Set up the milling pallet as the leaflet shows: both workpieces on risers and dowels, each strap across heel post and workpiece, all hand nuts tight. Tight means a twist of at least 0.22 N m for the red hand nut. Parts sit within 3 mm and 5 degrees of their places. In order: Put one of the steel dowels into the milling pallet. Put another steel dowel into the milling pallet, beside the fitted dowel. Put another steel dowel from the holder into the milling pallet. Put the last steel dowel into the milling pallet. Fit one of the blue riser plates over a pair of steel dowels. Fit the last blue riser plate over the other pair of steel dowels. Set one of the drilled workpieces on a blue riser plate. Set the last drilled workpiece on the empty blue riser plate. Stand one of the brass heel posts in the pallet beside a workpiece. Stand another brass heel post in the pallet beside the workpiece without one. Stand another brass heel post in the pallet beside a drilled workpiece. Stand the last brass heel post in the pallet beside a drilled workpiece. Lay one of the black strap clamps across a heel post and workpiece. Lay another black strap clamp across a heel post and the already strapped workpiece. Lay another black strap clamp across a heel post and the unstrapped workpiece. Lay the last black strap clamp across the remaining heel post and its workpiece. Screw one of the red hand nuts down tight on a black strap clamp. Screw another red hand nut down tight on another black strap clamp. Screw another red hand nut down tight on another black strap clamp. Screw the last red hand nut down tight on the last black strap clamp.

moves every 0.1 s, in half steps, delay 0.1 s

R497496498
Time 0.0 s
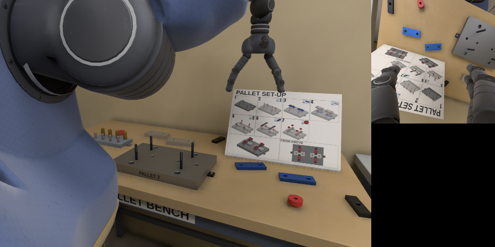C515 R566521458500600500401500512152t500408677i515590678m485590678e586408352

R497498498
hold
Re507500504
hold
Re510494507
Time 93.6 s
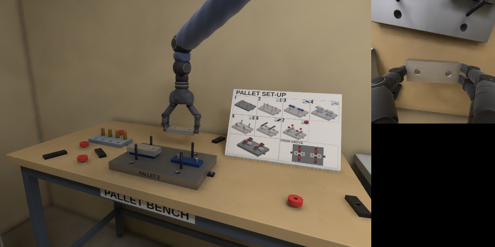C515 R502570494500600501405500532118t500429677i515570678m485570679e547441405

R505458410497504501500
R506468403497504501500
R506470403500504500500
R506474401500506500500
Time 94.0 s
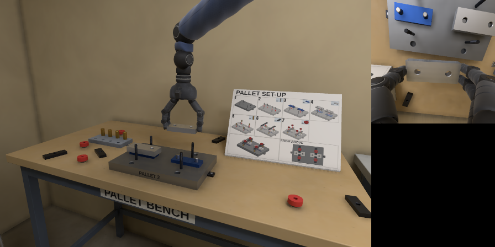C515 R504563472500600501407500536118t500429677i515570678m485570679e556438388

R506478401497506501500e534494424
R506488401497504501500
R505498402497504501500
R504516407497504501500
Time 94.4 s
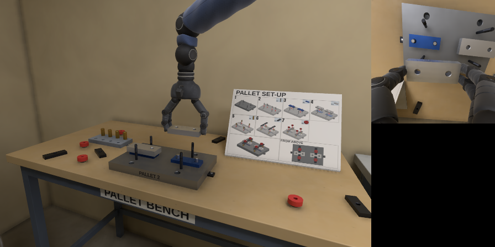C515 R505561454500600501408500539118t500429677i515570678m485570679e563438372

R505532417497504501500
R503544442499504502500
R500546467500504500500
R498536484e500508500
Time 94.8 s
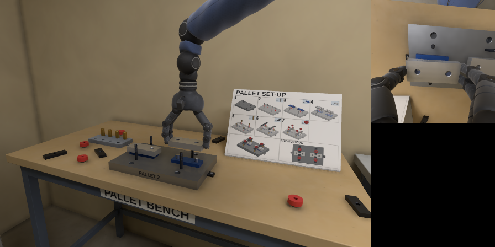C515 R506570441500600500409500541118t500429677i515570678m485570679e566442363

R496522495
hold
R498498496
hold
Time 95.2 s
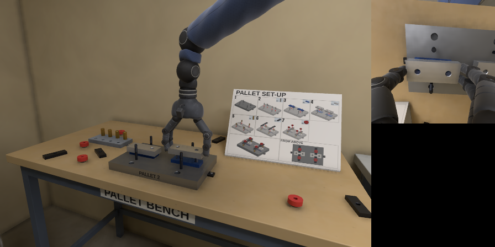C515 R506574440500600500409500542118t500429677i515570678m485570679e566443364

hold
hold
R498498499
R498504499500502500500
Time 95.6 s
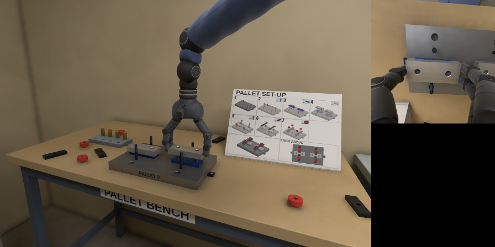C515 R506574440500600500409500542118t500429677i515570678m485570679e566443364

R498506499
R498506499
R498506496
R498506496
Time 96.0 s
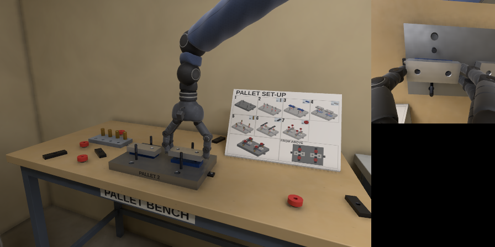C515 R506577440500600500409500542118t500429677i515570678m485570679e565444364

R497506498
R498508499
R498508499
R497506498
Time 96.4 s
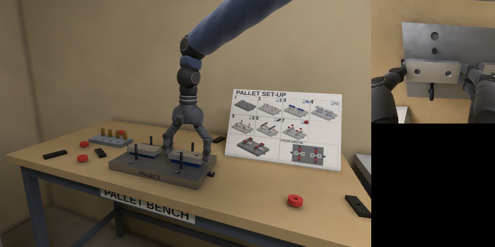C515 R506580440500600500409500542118t500429677i515570678m485570679e565445365

R497504498
R498494499
hold
hold
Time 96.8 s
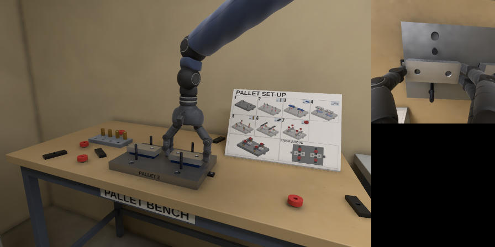C515 R506580440500600500409500542118t500429677i515570678m485570679e565445365

R497496498
hold
hold
R497496498t500515501i500489501m500489501
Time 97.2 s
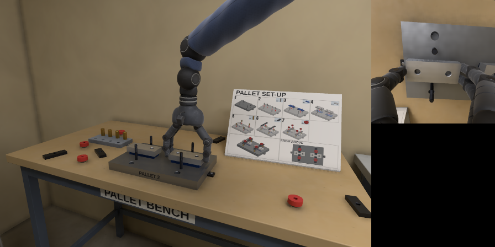C515 R506580440500600500409500542120t500428677i515570678m485570679e565445365

R497498498t500506501i500495501m500495501
Rt500499500i500501500m500501500
R498494499t500498500i500502500m500502500
R498484499t500497500i500503500m500503500
R497472498t500497500i500504500m500504500
R492452502500496500500t500493500i500508500m500508500
R483438511500494500500t500503500i500496500m500497500
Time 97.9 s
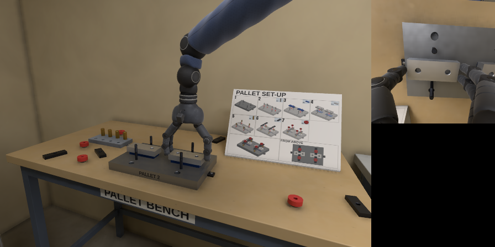C515 R506575440500600500409500541130t500423677i515576678m485575679e566443364

R459440533500490500500t500515500i500489500m500490500
R434452552498486499500t500515500i500489500m500490500e478480577
R417468567498484499500i500489500m500490500e462484604
R412480574498482499500i500489500m500490500e460490608
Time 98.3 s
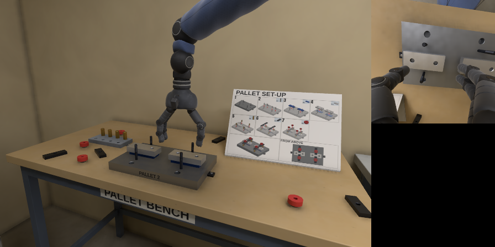C515 R494565451500600500406500533107t500436677i515565678m485566679e561439378

R412490571500482500500t500502500i500489500m500490500e452496605
R413492569500482500500t500504500i500489500m500489500
R412494567502480501500t500507500i500488500m500489500
R413496569502480501500t500508500i500488500m500489500
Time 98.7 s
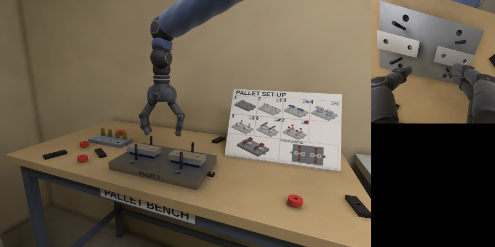C515 R478564464500600499402500521092t500439677i515553678m485555679e550439400

R413496569500480500500t500509500i500488500m500489500e438498593
R412494571500480500500t500508500i500488500m500488500e432496592
R412494571503482499500t500509500i500488500m500488500e436500582
R413496569503482499500t500511500i500487500m500487500e435504577
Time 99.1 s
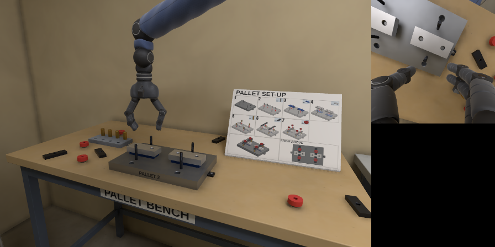C515 R460563480500600499400500507068t500449677i515538678m485541679e536438420

R413494569502482501500t500512500i500488500m500487500e426502576
R413494569500480500500t500512500i500494500m500493500e424504574
R413494569502480501500t500513499i500496499m500494499e423502569
R413498569502480501500m500498499e421504565
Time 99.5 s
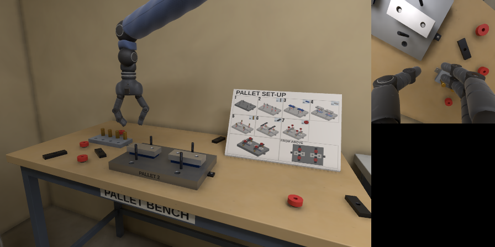C515 R442563495500600499400500492042t500463677i515527678m485528679e519438436

R412494571503482499500t500504499i500495499m500494499e416498565
R411498568503482499500t500503500i500499500m500498500
R413494569503480499500t500503500i500498500m500498500
R416500569500480500500t500510497i500494498m500494498
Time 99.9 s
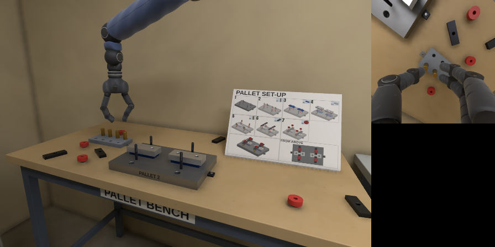C515 R422563513500600500403500477030t500471676i515523678m485524678e500438449

R419510564500482500500t500501500i500500501m500499500
R425520558503482499500t500505499i500497499m500496499
R442528543503484499500t500498502i500504501m500503501e430518533
R462532528502486501500e448518521
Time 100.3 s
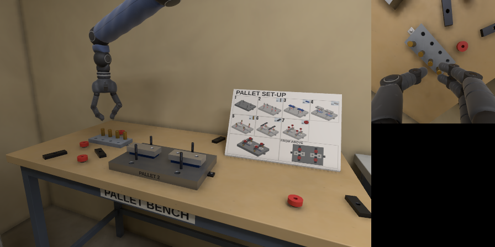C515 R408566525500600499406500465022t500476675i515521677m485521677e481441458

R481528514502490501500
R494520506
R497512498503498499500
hold
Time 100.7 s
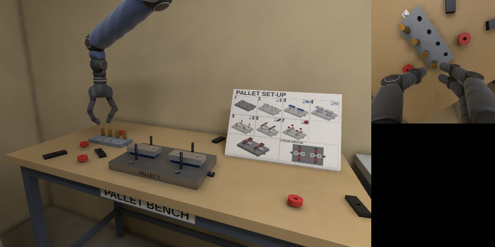C515 R405572528500600499408499460027t500474677i515524678m485524678e477443459

hold
hold
R498512499
R500530500
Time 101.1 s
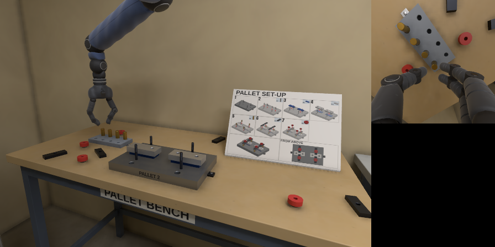C515 R405573528500600500409500460027t500474677i515524678m485524678e477444460

R498540499
R497538501t500505500i500497500m500497500
R497528498i500496500m500496500
R499514497t500505500m500496500
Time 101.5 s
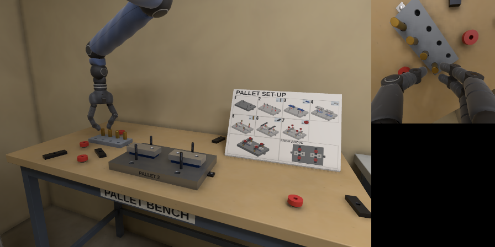C515 R405581528500600500409500460024t500477677i515523678m485523678e475449460

Rt500505500i500496500m500496500
Rt500505500i500496500m500496500
Rt500505500i500496500m500496500
Rt500505500i500496500m500496500
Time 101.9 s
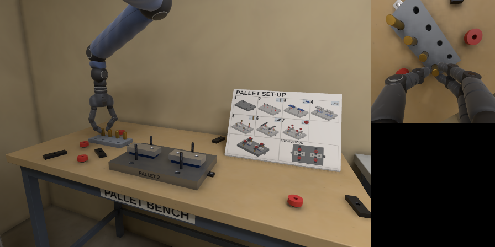C515 R405582528500600500409500460013t500483677i515518678m485518678e475450460

Rt500505500i500496500m500496500
R497498498t500505500i500499500m500496500
Rt500501499m500499500
Rt500504498i500497499m500498499
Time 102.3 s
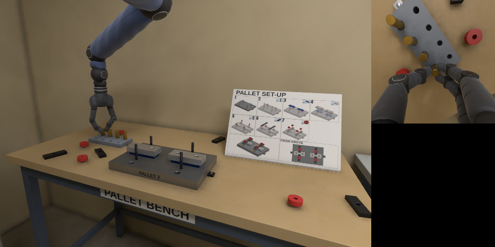C515 R405582528500600500409500460007t500487677i515517678m485515678e475450460

Rt500506497i500494498m500496498
Ri500495498m500497498
Rm500497499
R498494499
R498484499
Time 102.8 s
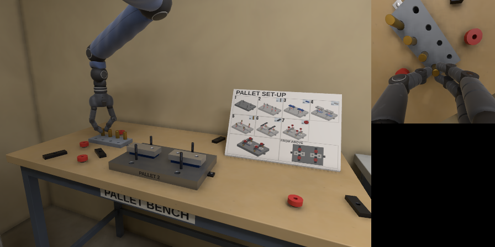C515 R405582528500600500409500460005t500487676i515516678m485515678e475450460

R498470496
R501452484
R505438470500502500500e527464492
R510438442499504502500t500506497i500495498m500496498e550464483
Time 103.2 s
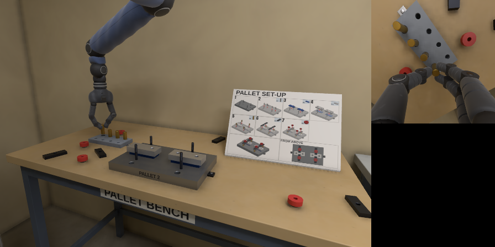C515 R406574525500600500408500460005t500487676i515516678m485515678e480444459

R516446415499504502500t500507497i500494498m500495498e567470472
R524462396499506502500
R526464395499508502500
R529478392497508501500
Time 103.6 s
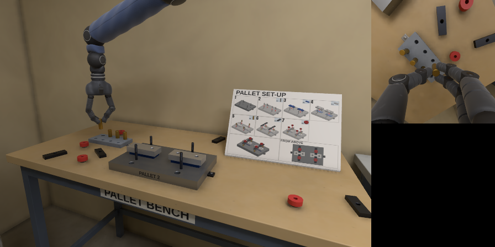C515 R410565506499600501407499464005t500488676i515516678m485514677e496439451

R532480394497506501500e570492460
R538482396497506501500
R544482397497506501500
R549480401497508501500
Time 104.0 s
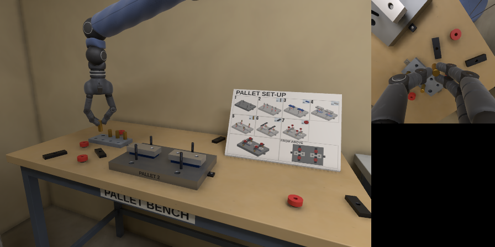C515 R418561484498600501405499469005t500488676i515516678m485514677e511437442

R557480403496508502500e578494441
R564484408496508502500e581492432
R568486413497506501500
R571494415497506501500
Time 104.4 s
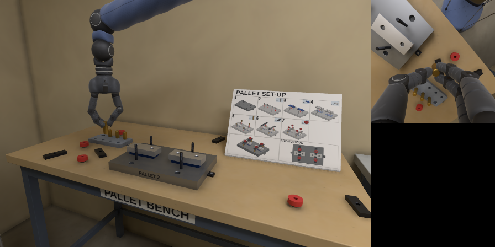C515 R433558462497600500403497474005t500488676i515516678m485514677e528436428

R575492420497508501500
R579506421497508501500e578508408
R580514426497506501500e577510402
R573528438499506502500e565520409
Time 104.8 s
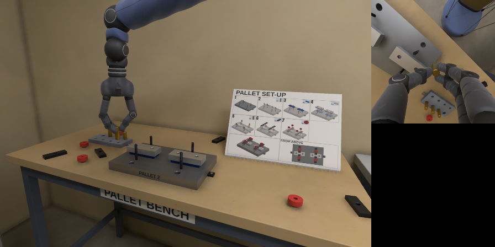C515 R448559448496600500402496479005t500488676i515516678m485514677e544437409

R559542448499508502500
R538550465
R519550482498504499500
R506538494498504499500
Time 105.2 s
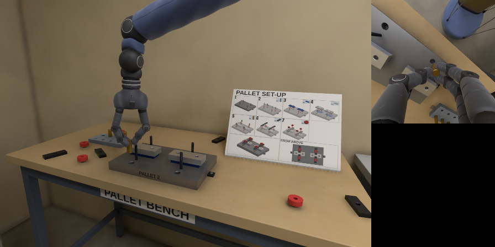C515 R458571440495600499401495484005t500488676i515516678m485514677e551443399

R498524496
R497508498
hold
hold
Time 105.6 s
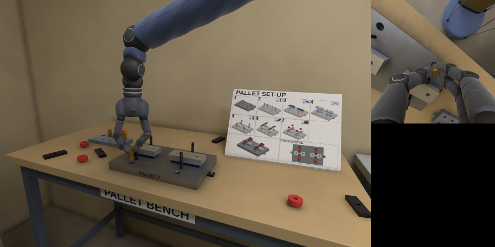C515 R458573440495600499401495484005t500488676i515516678m485514677e551445398

hold
hold
hold
R496498499
hold
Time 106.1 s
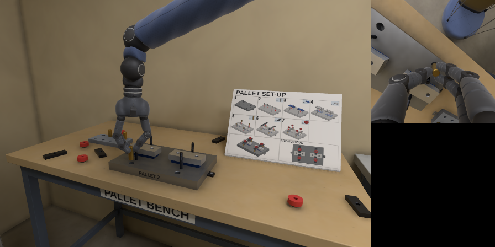C515 R458573440495600499401495484005t500488676i515516678m485514677e551445399

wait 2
R498498499
R498504499
R498508499t500506498i500493498
R498508499
